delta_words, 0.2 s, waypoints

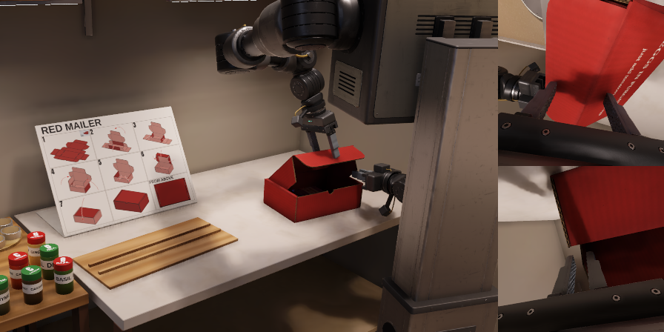R 362 632 1723, -51 15 84, -85 0 -52, 19. L 250 555 1682, 34 94 2, -55 18 82, 75. Base. Camera 741, 2 34 94, 100 -5 0

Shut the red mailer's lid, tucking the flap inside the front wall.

R right 37 up 2 away 10 tipaway 0 open 37 L down 1 near 1 tipaway 0 close 1 B500500500
